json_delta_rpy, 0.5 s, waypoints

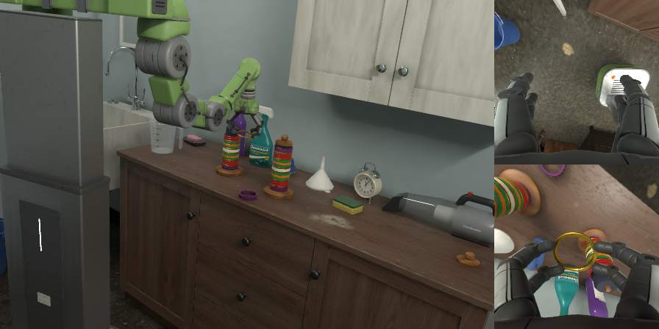R 625 -232 201, 12 4 -99, -24 97 1, 53, tips 19 -38 138, 18 32 132, -18 31 132, -18 -27 131. L 364 478 59, 0 0 -100, 0 -100 0, 126, tips 18 74 147, 18 -74 147, -18 -74 147, -18 74 147. Base. Camera -987 -876 646, 89 34 -31, 39 -92 9

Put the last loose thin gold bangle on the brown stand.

{"right": {"position": {"x": 66.5, "y": 62.2, "z": 43.9}, "rotation": {"roll": -1.5, "pitch": 6.1, "yaw": -17.5}, "grip": 0.30, "thumb": {"thumb_x": -0.1, "thumb_y": 5.9, "thumb_z": -1.4}, "index": {"index_x": 0.0, "index_y": -3.5, "index_z": -0.6}, "middle": {"middle_x": 0.0, "middle_y": -2.6, "middle_z": -0.7}, "ring": {"ring_x": 0.0, "ring_y": 0.0, "ring_z": 0.1}}, "left": {"position": {"x": 0.3, "y": 0.3, "z": -0.5}}, "base": {"forward": -0.1, "left": -0.2, "turn_left": 0.0}}
